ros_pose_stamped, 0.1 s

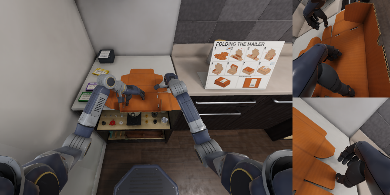R 651 -152 34, 41 -2 -91, 91 -1 41, 30, tips 9 25 124, 21 69 125, 4 70 125, -12 70 122, -28 72 109. L 517 59 16, 2 -2 -100, -43 90 -3, 94, tips 15 8 124, 21 -100 125, 4 -101 125, -12 -101 122, -28 -100 104. Base. Camera 105 -2 555, 63 -1 -77, -2 -100 0
right_pose: {position: {x: 0.6508, y: -0.1523, z: 0.0341}, orientation: {x: 0.694, y: 0.688, z: 0.143, w: 0.153}}
right_gripper: {position: 0.0296}
right_thumb: {thumb_x: 0.0088, thumb_y: 0.0249, thumb_z: 0.1236}
right_index: {index_x: 0.0210, index_y: 0.0695, index_z: 0.1252}
right_middle: {middle_x: 0.0041, middle_y: 0.0696, middle_z: 0.1253}
right_ring: {ring_x: -0.0124, ring_y: 0.0697, ring_z: 0.1217}
right_little: {little_x: -0.0277, little_y: 0.0721, little_z: 0.1091}
left_pose: {position: {x: 0.5172, y: 0.0591, z: 0.0158}, orientation: {x: -0.222, y: 0.975, z: -0.011, w: 0.009}}
left_gripper: {position: 0.0935}
left_thumb: {thumb_x: 0.0152, thumb_y: 0.0078, thumb_z: 0.1240}
left_index: {index_x: 0.0209, index_y: -0.1003, index_z: 0.1250}
left_middle: {middle_x: 0.0036, middle_y: -0.1011, middle_z: 0.1253}
left_ring: {ring_x: -0.0124, ring_y: -0.1005, ring_z: 0.1217}
left_little: {little_x: -0.0278, little_y: -0.1004, little_z: 0.1044}
base: {forward: 0.0000, left: 0.0000, turn_left: 0.000}

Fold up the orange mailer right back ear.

right_pose: {position: {x: 0.6515, y: -0.1434, z: 0.0465}, orientation: {x: 0.694, y: 0.689, z: 0.145, w: 0.149}}
right_gripper: {position: 0.0322}
right_thumb: {thumb_x: 0.0200, thumb_y: 0.0221, thumb_z: 0.1245}
right_middle: {middle_x: 0.0041, middle_y: 0.0698, middle_z: 0.1252}
right_little: {little_x: -0.0276, little_y: 0.0722, little_z: 0.1091}
left_pose: {position: {x: 0.5176, y: 0.0595, z: 0.0013}, orientation: {x: -0.223, y: 0.975, z: 0.000, w: 0.000}}
left_gripper: {position: 0.0781}
left_thumb: {thumb_x: 0.0133, thumb_y: -0.0017, thumb_z: 0.1258}
left_index: {index_x: 0.0209, index_y: -0.1005, index_z: 0.1250}
left_middle: {middle_x: 0.0015, middle_y: -0.1071, middle_z: 0.1261}
left_ring: {ring_x: -0.0124, ring_y: -0.1006, ring_z: 0.1216}
left_little: {little_x: -0.0275, little_y: -0.0999, little_z: 0.1045}
base: {forward: 0.0000, left: -0.0001, turn_left: 0.000}
